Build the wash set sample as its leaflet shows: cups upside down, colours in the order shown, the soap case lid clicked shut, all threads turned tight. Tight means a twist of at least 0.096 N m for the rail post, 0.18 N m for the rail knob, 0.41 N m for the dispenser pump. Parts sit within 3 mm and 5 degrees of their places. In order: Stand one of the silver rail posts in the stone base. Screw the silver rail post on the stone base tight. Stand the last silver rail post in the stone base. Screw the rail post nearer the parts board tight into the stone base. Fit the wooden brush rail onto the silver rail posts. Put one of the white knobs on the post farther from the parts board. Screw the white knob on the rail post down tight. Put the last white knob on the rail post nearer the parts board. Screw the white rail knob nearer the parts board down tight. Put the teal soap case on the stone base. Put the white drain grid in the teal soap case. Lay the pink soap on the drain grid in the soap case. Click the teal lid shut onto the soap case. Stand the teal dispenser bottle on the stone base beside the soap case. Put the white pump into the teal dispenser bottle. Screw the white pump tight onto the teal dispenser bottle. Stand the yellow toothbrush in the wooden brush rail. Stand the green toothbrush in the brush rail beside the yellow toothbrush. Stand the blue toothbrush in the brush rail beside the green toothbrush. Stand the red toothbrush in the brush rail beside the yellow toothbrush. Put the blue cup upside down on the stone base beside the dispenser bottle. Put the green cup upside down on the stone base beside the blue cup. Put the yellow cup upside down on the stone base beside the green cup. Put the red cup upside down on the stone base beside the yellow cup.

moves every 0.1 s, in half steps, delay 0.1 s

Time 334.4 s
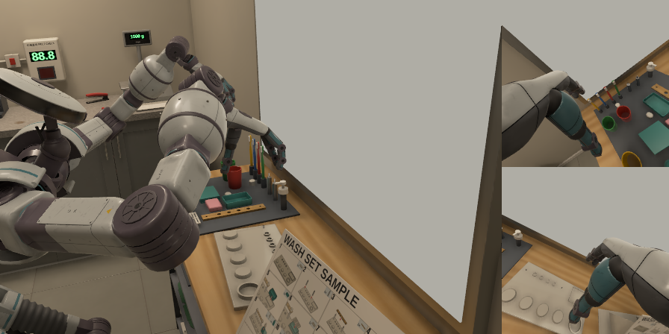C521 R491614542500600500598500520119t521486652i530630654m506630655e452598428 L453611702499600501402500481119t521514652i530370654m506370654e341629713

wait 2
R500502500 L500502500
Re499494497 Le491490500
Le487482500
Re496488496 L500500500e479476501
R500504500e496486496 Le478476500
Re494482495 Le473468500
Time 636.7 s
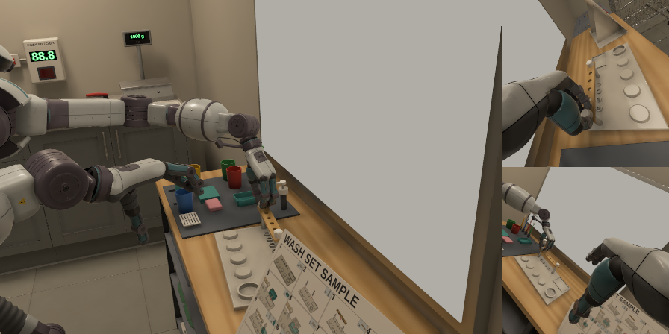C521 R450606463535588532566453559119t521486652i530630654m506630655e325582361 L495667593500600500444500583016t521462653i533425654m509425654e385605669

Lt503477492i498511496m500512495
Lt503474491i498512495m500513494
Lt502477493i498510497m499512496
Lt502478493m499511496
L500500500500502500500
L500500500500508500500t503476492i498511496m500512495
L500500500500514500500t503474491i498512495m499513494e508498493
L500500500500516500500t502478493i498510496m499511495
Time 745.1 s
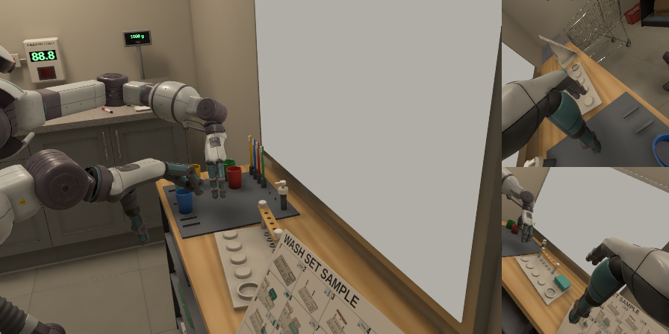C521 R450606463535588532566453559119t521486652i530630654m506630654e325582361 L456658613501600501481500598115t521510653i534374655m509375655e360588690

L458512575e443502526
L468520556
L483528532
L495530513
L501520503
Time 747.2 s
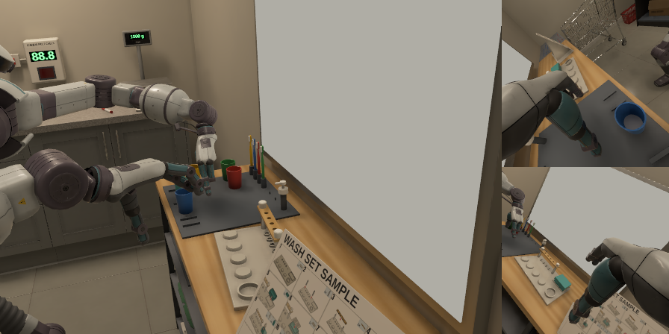C521 R450606463535588532566453559119t521486652i530630654m506630654e325582361 L447665628500600501481499598082t521514652i522376655m508446593e346590697

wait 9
L492498514t500497501i499503500
L481494531t500494501i499507500
L470492548499502502500t500491501i499508499
L461490561t500489501i500507499e450492517
L456486574t500489500i500507499e442486519
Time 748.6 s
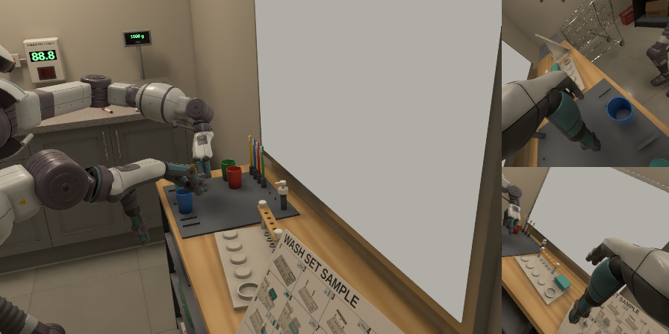C521 R450606463535588532566453559119t521486652i530630654m506630654e325582361 L443664636500600501482499598069t521506653i521386655m509446593e341590698

L452484581t500489500i500508500e436490518
L450486582t500490500i500510500e432494516
L452484581t500490500i500510500e436490514
L455490571499500502500t500489500i500511500e447494510
L464490560t500490500i500511500e458496507
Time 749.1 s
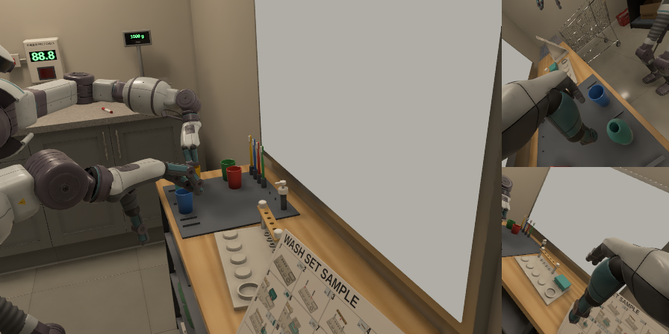C521 R450607463535588532566453559119t521486652i530630654m506630654e325582361 L429660657500600500482500598046t521489653i521400655m509446593e324587703

L474492545t500490500i501510500
L485496528t500491500i500505500
L492498514t500496500i500501500
Lt501496499i501507499m500500499
Lt500501500i500502500m500499500
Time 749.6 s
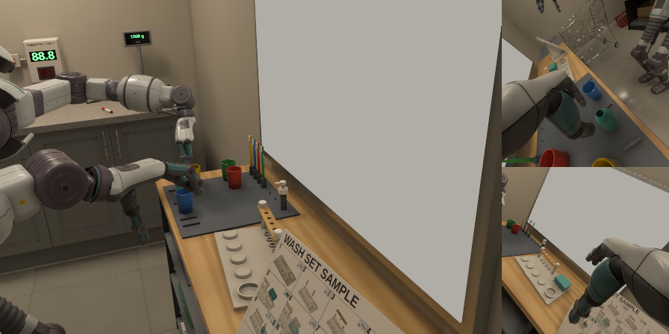C521 R450606463535588532566453559119t521486652i530630654m506630654e325582361 L424658666500600500482500598028t521477653i522410655m509446593e316587704

Lt500497500
Lt500496500i500503500
Lt501485497i502514497m500500497
Lt500498500i500499500m500501500
Lm500500501
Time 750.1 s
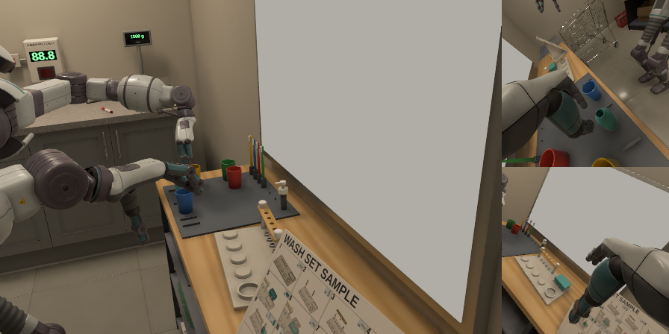C521 R450606463535588532566453559119t521486652i530630654m506630654e325582361 L424658666500600500482500598014t522467652i523421653m509445591e316587704

L498502499
L489510499
L479520498
L473532495
L473538495
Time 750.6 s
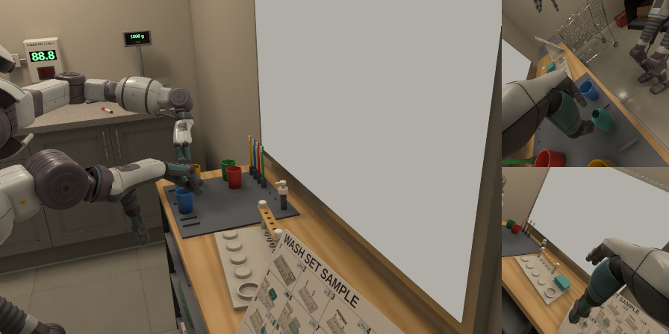C521 R450606463535588532566453559119t521486652i530630654m506630654e325582361 L421661665500600500482500598023t521472653i522412655m509445593e314587704

L481534497
L491526500500502500500
L497516501
hold
hold
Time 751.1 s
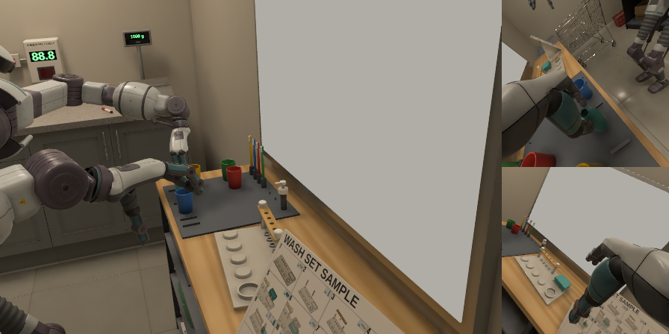C521 R450606463535588532566453559119t521486652i530630654m506630654e325582361 L418668665500600500483500598023t521472653i522412655m509445593e311589705

hold
Lt500496500i500503500
Lt500494500i500504500
Li500504500
Lt500496500i501504500
Lt500496500i501504500
Li501504500
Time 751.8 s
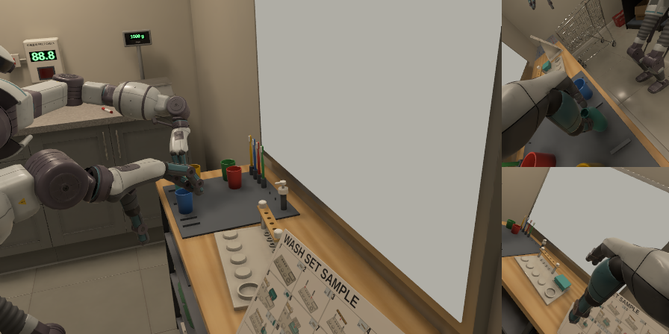C521 R450606463535588532566453559119t521486652i530630654m506630654e325582361 L418668665500600500483500598015t522466653i523416655m509445593e311589705

Lt500496500i500504500
Lt500496500i500504500
Lt500498499i500502499
Lt501492498i501508498m500500497
Lt501486496i502513496m500501496
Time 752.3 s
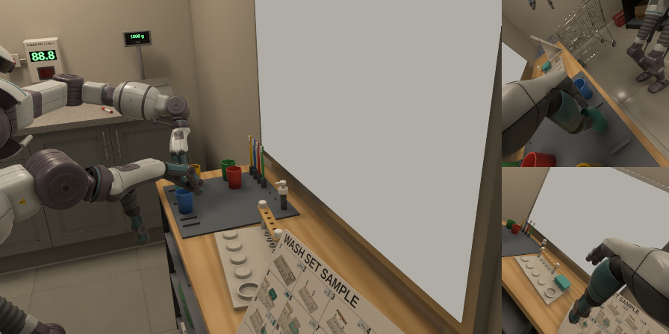C521 R450606463535588532566453559119t521486652i530630654m506630654e325582361 L418668665500600500483500598010t522463654i523420655m509445593e311589705

Lt501484496i502515496m500501496
L500494500i502515496m500500496
L500484500m500500496
L499470497m500500496
L500456496t502484495m500500496
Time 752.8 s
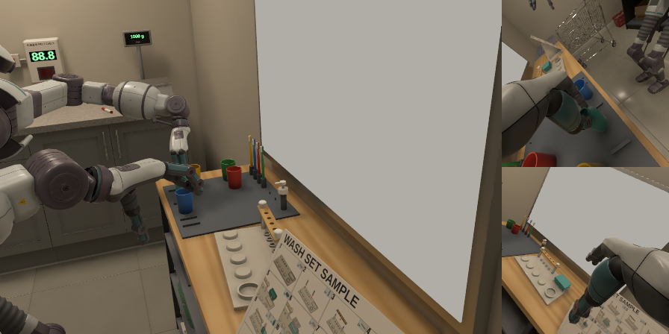C521 R450606463535588532566453559119t521486652i530630654m506630654e325582361 L418666665500600500483500598008t521461653i523422655m509446587e311588705

L503446495
L504446493m500500496
L503450490
L504454488m500500497e504486500
L509448480m500499498
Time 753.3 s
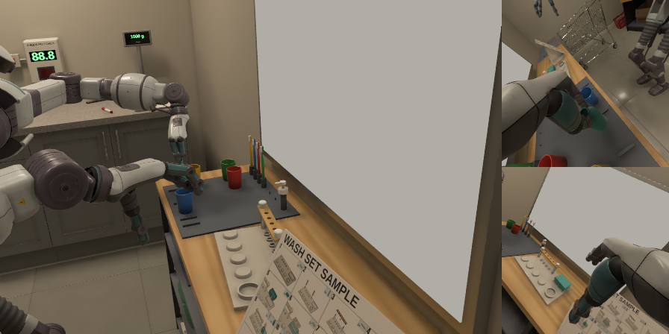C521 R450606463535588532566453559119t521486652i530630654m506630654e325582361 L419653663500600500483500598007t521461653i523421655m509446581e310586705

L517436464
L524434442
L532444422499502502500
L539462410e561488492
L545480404500502500500e569488489
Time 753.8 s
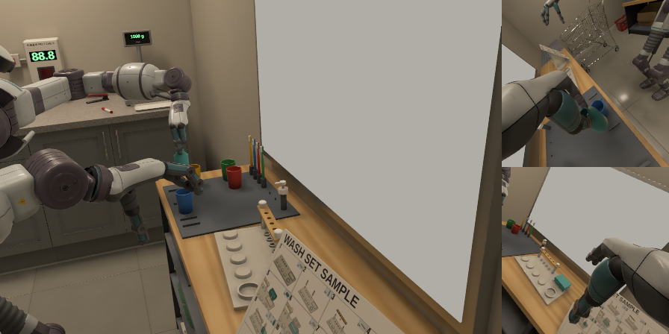C521 R450606463535588532566453559119t521486652i530630654m506630654e325582361 L424638651500600500483500599008t521461653i523421655m509445579e317583704

L545492399e574492485
L543500398500502500500e572500484
L543496398e578494478
L541504397498502499500e576500477
L544498396e579496472
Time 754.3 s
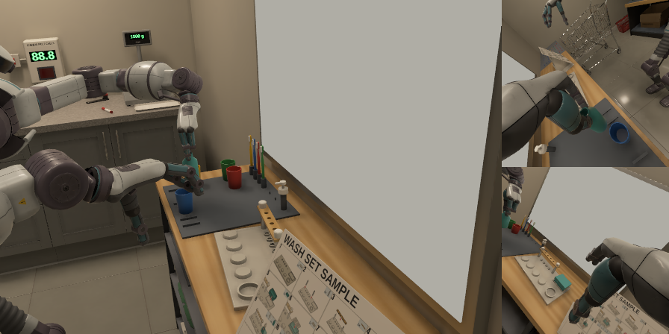C521 R450607463535588531566453559119t521486652i530630654m506630654e325582361 L435635624498600501485499599008t521461653i523421655m509445579e338581700

L543504398498502499500e578498469
L545496399499502497500t503485496m500500499e582492462
L543500398e581496459
L543502398500502500500e581496455
L543502398e581498450
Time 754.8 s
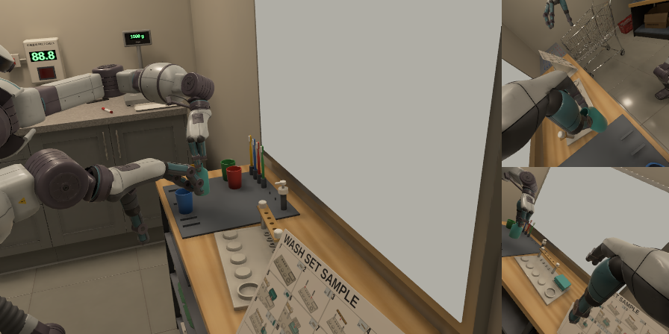C521 R450606463535588531566453559119t521486652i530630654m506630654e325582361 L447635596499600500486499599008t521461653i523421655m509445579e361580690

L543498398499502497500e579492445
L543500398e577494441
L543498398499502497500e574496438
L542502400e571502436
L545502399e569498430
